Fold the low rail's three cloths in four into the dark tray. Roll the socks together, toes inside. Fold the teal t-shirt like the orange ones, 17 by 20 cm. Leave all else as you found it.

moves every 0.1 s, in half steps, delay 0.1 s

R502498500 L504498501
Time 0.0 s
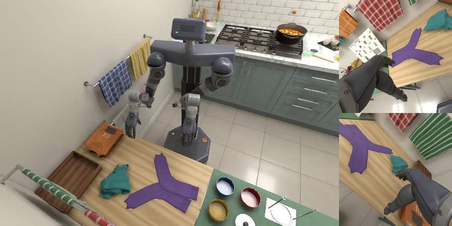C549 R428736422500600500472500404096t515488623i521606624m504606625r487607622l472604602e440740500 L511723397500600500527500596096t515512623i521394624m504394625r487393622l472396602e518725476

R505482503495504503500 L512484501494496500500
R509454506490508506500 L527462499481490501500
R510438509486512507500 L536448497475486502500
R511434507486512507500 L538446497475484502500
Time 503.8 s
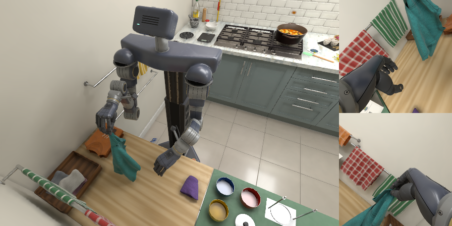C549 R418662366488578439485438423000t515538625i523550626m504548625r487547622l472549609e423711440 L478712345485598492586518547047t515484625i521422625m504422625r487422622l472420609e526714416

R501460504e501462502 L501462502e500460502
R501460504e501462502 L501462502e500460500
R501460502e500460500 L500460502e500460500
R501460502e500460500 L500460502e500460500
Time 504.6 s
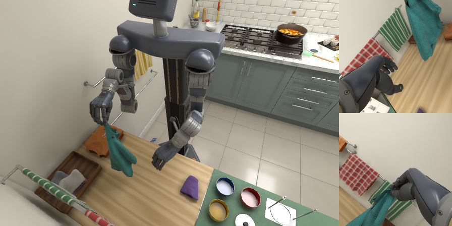C549 R418644367488578439485438423000t515538625i523550626m504548625r487547622l472549609e423694440 L478694345484598492586518547047t515484625i521422625m504422625r487422622l472420609e526696415

R501462502e501462502 L501462502e500460502
R500470502e508466518 L501470502e502460509
R500482502e509476523 L501482502e501470511
hold
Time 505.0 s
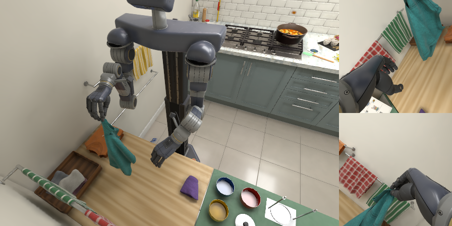C549 R418637366488578439485438423000t515538625i523550626m504548625r487547622l472549609e424686442 L478686345484598492586518547047t515484625i521422625m504422625r487422622l472420609e526687416

hold
R501498502
hold
hold
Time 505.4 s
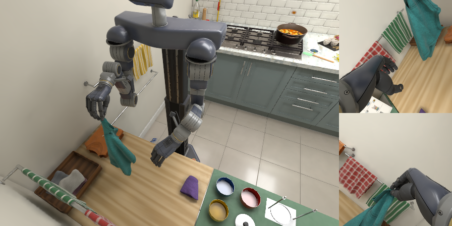C549 R418636367488578439485438423000t515538625i523550626m504548625r487547622l472549609e424685444 L478686345484598492586518547047t515484625i521422625m504422625r487422622l472420609e526686417

hold
hold
hold
hold
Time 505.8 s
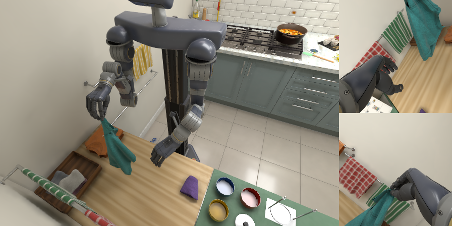C549 R418636367488578439485438423000t515538625i523550626m504548625r487547622l472549609e424685444 L478686345484598492586518547047t515484625i521422625m504422625r487422622l472420609e526686417

hold
hold
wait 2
B495503500
B483508501
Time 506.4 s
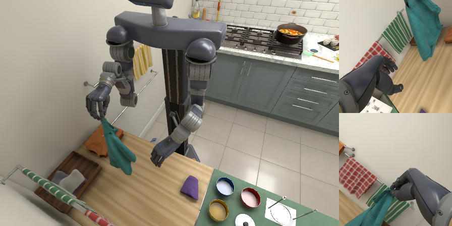C549 R418636366488578439485438423000t515538625i523550626m504548625r487547622l472549609e424685444 L478686345484598492586518547047t515484625i521422625m504422625r487422622l472420609e526686417

L505498505 B469515501
B459521501
B454524501
B454523502
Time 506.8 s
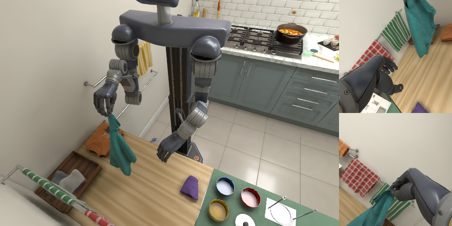C549 R427636374488579439484438423000t515538625i523550626m504548625r487547622l472549609e435685452 L488686352485599492586517547047t515484625i521422625m504422625r487422622l472420609e537686426

B460520502
B471514501
B485507500
hold
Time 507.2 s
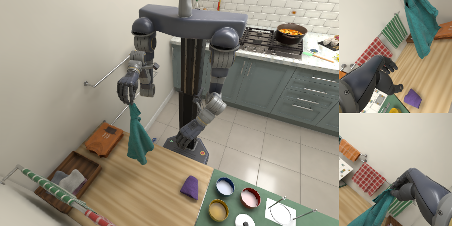C549 R448635388488578439486438423000t515538625i523550626m504548625r487547622l472549609e451685463 L508685366484598491586518548047t515484625i521422625m504422625r487422622l472420609e553686437

hold
hold
hold
hold
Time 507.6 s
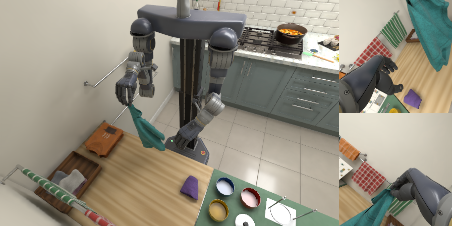C549 R444636386488579439485438423000t515538625i523550626m504548625r487547622l472549609e451685464 L505686364485599492586517548047t515484625i521422625m504422625r487422622l472420609e554686438

hold
hold
hold
hold
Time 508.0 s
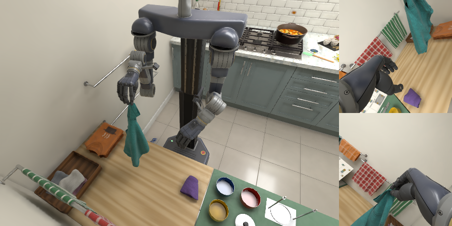C549 R446636387488578439485438423000t515538625i523550626m504548625r487547622l472549609e452685464 L507686366484598492586518548047t515484625i521422625m504422625r487422622l472420609e554686438

hold
hold
R504502507e500504500 L503502505
R505516505e500518500 L503516505e500518500
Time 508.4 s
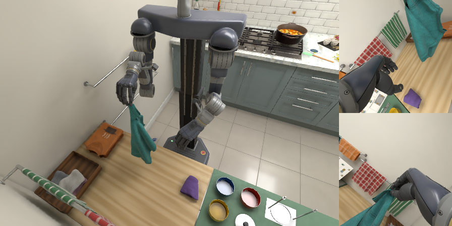C549 R445636386488578439485438423000t515538625i523550626m504548625r487547622l472549609e452685464 L506686365485598492586517548047t515484625i521422625m504422625r487422622l472420609e554686438

R501532502e500534500 L503532503e500534500
R500544500e502542507 L502544500e500540502
R500548500e506544516 L498550501e500540506
R500546502e505542514 L500546502e500538506
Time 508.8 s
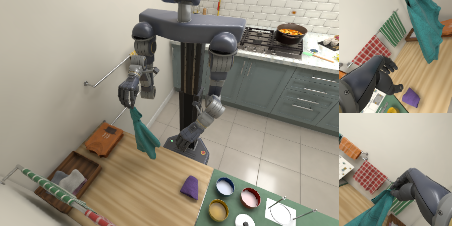C549 R446643387488578439485438423000t515538625i523550626m504548625r487547622l472549609e452691465 L506693365484598492586518548047t515484625i521422625m504422625r487422622l472420609e554692439

R501536504e499538496 L501534504e500540498
R503520505e490530473 L501518502e499536487
hold
hold
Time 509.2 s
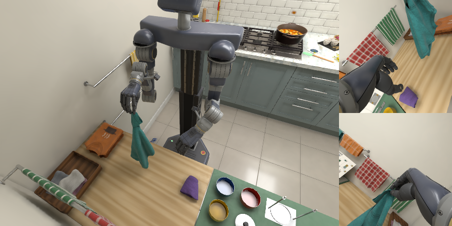C549 R446651387488578439485438423000t515538625i523550626m504548625r487547622l472549609e452700465 L506701366484598492586518548047t515484625i521422625m504422625r487422622l472420609e554701438

hold
R501500504
hold
L501500502
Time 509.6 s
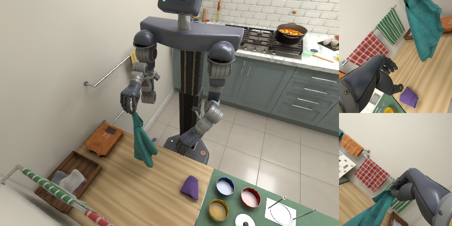C549 R446651387488578439485438423000t515538625i523550626m504548625r487547622l472549609e452700464 L506701365484598492586518548047t515484625i521422625m504422625r487422622l472420609e554701438

hold
R505500497500502500500 L506500500
R517500484500508500500 L519502497500500502500
R530500472500516500500 L533504494
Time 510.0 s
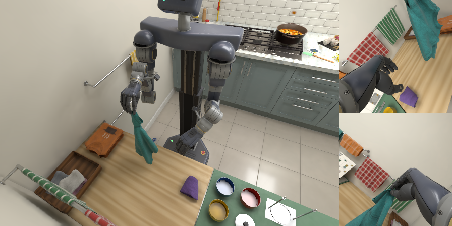C549 R446651386488578439485438423000t515538625i523550626m504548625r487547622l472549609e452700464 L507701365484598492586518548047t515484625i521422625m504422625r487422622l472420609e554701438

R537500468500518500500 L539506491498500501500
R538500466500518500500 L540506490498500501500
R535500468500518500500 L539504491500500502500
R533500467500518500500 L537504491500500502500
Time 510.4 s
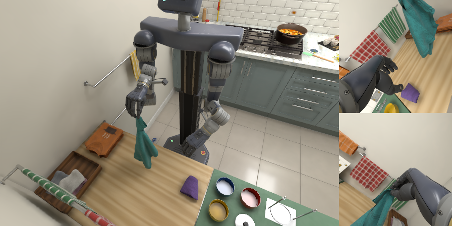C549 R453651379480579441475438425000t515538625i523550626m504548625r487547622l472549609e453698457 L514702363483598491586519548047t515484625i521422625m504422625r487422622l472420609e553701439

R531500467500518500500 L537504493500500502500
R533500469500516500500 L537504493498500501500
R535500470500516500500 L537504491498500501500
R535500468500518500500 L537504491500500502500
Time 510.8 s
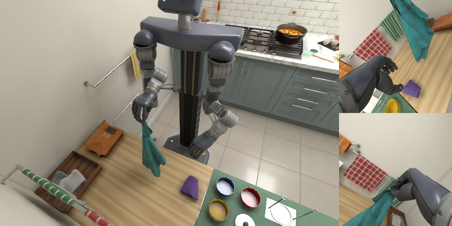C549 R460652371473579445465438429000t515538625i523550626m504548625r487547622l472549609e456695447 L523703361481598490585521547047t515484625i521422625m504422625r487422622l472420609e552701438

R533500467500518500500 L537504493500500502500
R531500467500516500500 L537504493498500501500
R533500469500516500500 L535504492498500501500
R533500469498518500500 L535504492500500502500
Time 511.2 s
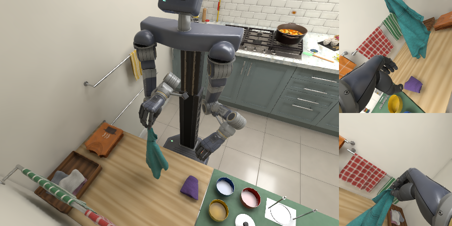C549 R467652364465579449456439435000t515539625i523550626m504548625r487547622l472549609e460690438 L531704358480597489585523547047t515484625i521422625m504422625r487422622l472420609e551701436

R533500469498518500500 L537504491500500502500
R531500469500516500500 L537504491
R531500467500516500500 L535504492498500501500
R528500472500516500500 L531504493
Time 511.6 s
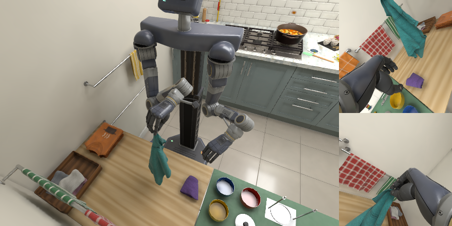C549 R474652356459579454447438442000t515539625i523550626m504548625r487547622l472549609e467684430 L539705356478597488585525547047t515484625i521422625m504422625r487422622l472420609e551701432

R514498487 L517502498
R502498500 L503498503500500500500
hold
hold
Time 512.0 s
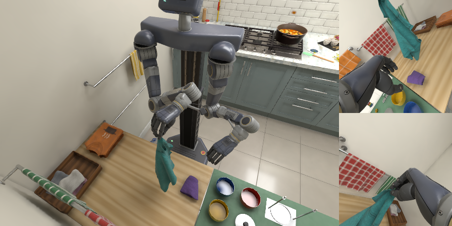C549 R478652352455579457443438445000t515539625i523550626m504548625r487547622l472549609e470680426 L544706354477597487585526547047t515484625i521422625m504422625r487422622l472420609e552701430

hold
hold
hold
hold
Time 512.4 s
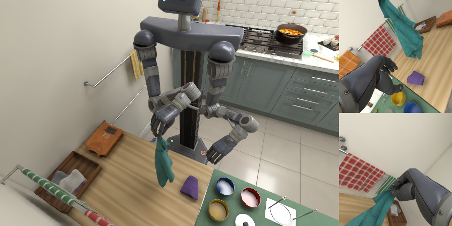C549 R478652352456579457443438445000t515539625i523550626m504548625r487547622l472549609e470680427 L543706355477597487585526547047t515484625i521422625m504422625r487422622l472420609e552701430

hold
hold
hold
hold
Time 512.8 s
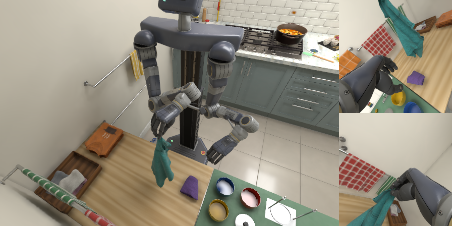C549 R478652352456579457443438445000t515539625i523550626m504548625r487547622l472549609e470680427 L543706355477597487585526547047t515484625i521422625m504422625r487422622l472420609e552701430

hold
hold
hold
hold
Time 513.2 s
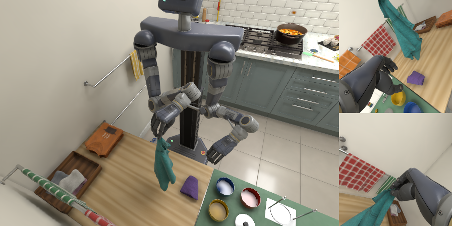C549 R478652352456579457443438445000t515539625i523550626m504548625r487547622l472549609e470680427 L543706355477597487585526547047t515484625i521422625m504422625r487422622l472420609e552701430

hold
hold
hold
hold
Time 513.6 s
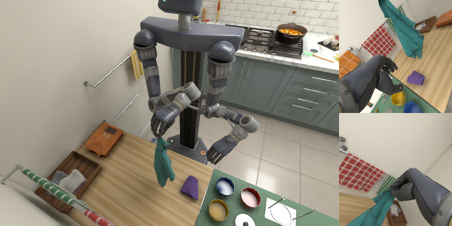C549 R478652352456579457443438445000t515539625i523550626m504548625r487547622l472549609e470680427 L543706355477597487585526547047t515484625i521422625m504422625r487422622l472420609e552701430

hold
hold
hold
hold
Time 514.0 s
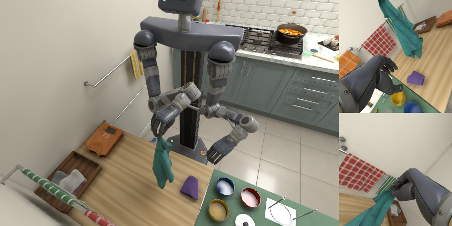C549 R478652352456579457443438445000t515539625i523550626m504548625r487547622l472549609e470680427 L543706355477597487585526547047t515484625i521422625m504422625r487422622l472420609e552701430

hold
hold
hold
hold
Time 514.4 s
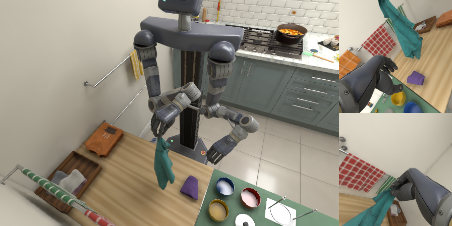C549 R478652352456579457443438445000t515539625i523550626m504548625r487547622l472549609e470680427 L543706355477597487585526547047t515484625i521422625m504422625r487422622l472420609e552701430

hold
hold
hold
hold
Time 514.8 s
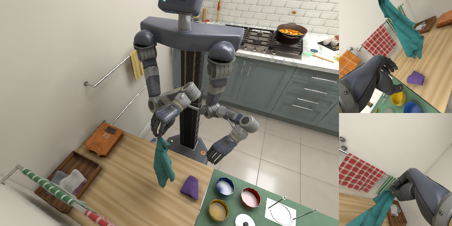C549 R478652352456579457443438445000t515539625i523550626m504548625r487547622l472549609e470680427 L543706355477597487585526547047t515484625i521422625m504422625r487422622l472420609e552701430

hold
hold
hold
hold
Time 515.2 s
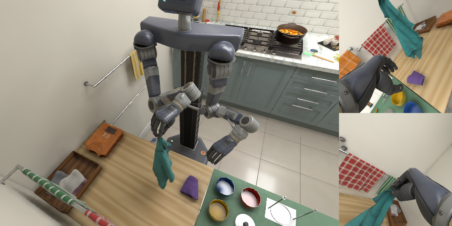C549 R478652352456579457443438445000t515539625i523550626m504548625r487547622l472549609e470680427 L543706355477597487585526547047t515484625i521422625m504422625r487422622l472420609e552701430

hold
hold
hold
hold
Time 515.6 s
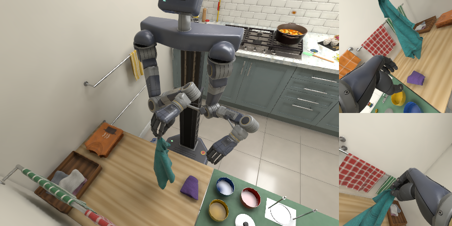C549 R478652352456579457443438445000t515539625i523550626m504548625r487547622l472549609e470680427 L543706355477597487585526547047t515484625i521422625m504422625r487422622l472420609e552701430

hold
hold
hold
hold
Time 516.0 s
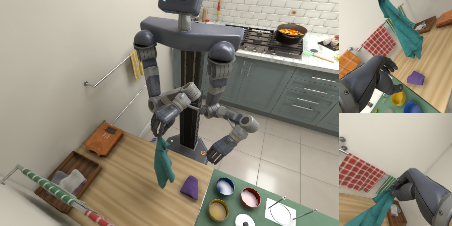C549 R478652352456579457443438445000t515539625i523550626m504548625r487547622l472549609e470680427 L543706355477597487585526547047t515484625i521422625m504422625r487422622l472420609e552701430

hold
hold
hold
hold
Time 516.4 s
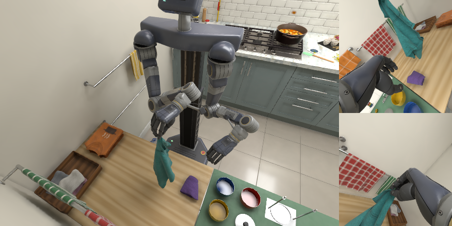C549 R478652352456579457443438445000t515539625i523550626m504548625r487547622l472549609e470680427 L543706355477597487585526547047t515484625i521422625m504422625r487422622l472420609e552701430

hold
hold
hold
hold
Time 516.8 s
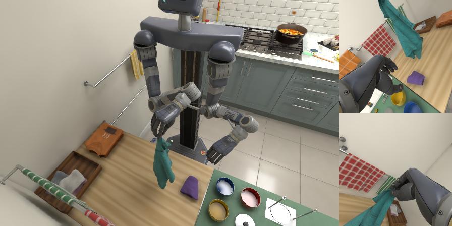C549 R478652352456579457443438445000t515539625i523550626m504548625r487547622l472549609e470680427 L543706355477597487585526547047t515484625i521422625m504422625r487422622l472420609e552701430

hold
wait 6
R504510501
R506520500500500498500
R509524498
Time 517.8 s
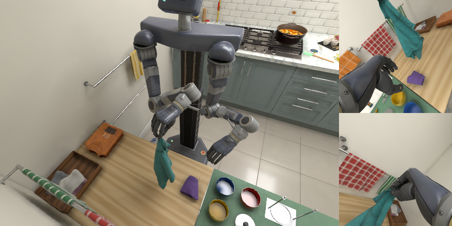C549 R479654352456579457443438445000t515539625i523550626m504548625r487547622l472549609e470680427 L543706355477597487585526547047t515484625i521422625m504422625r487422622l472420609e552701430

R509524498502502499500
R509524498502502499500
R509522498500500498500
R509524498500498498500
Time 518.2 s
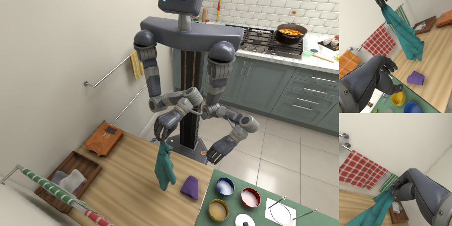C549 R481660350456580459442440445000t515539625i523550626m504548625r487547622l472549609e471681428 L543706355477597487585526547047t515484625i521422625m504422625r487422622l472420609e552701430

R506522500503500497500
R495520505
R485516511500500498500
R480516513500500498500
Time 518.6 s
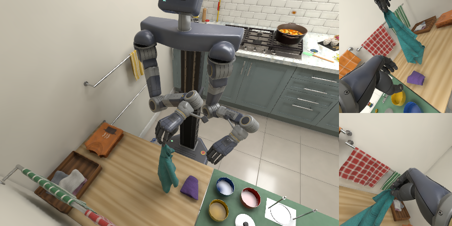C549 R481665350458581460441442444000t515539625i523550626m504548625r487547622l472549609e471682430 L543706355477597487585526547047t515484625i521422625m504422625r487422622l472420609e552701430

R478516515502500499500
R478516515502500499500
R480516513500500498500
R480516513500500498500
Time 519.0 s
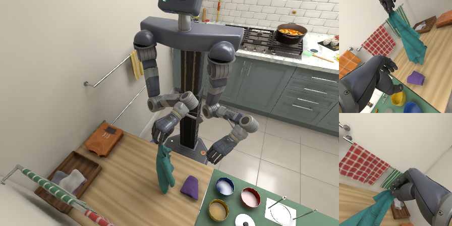C549 R477669353459582461440443443000t515539625i523550626m504548625r487547622l472549609e468686433 L543706355477597487585526547047t515484625i521422625m504422625r487422622l472420609e552701430

R480516513502500499500
R478516513502500499500
R478518515503500497500
R475520518
